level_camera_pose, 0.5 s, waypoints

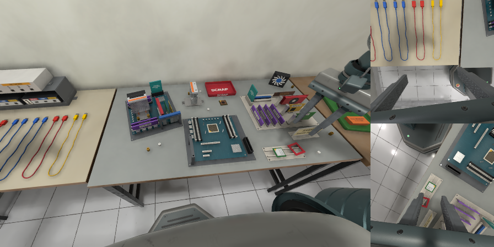R 394 361 277, 0 100 -1, -48 1 88, 45. L -556 260 193, 0 100 0, 97 0 23, 128. Base. Head -12 52. Camera 566, 0 79 62, 100 0 0
R598590319500600499452501588045 L361565298500600500597500523128 B500500500 E500500

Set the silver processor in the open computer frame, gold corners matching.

R602633319500600500490500599045
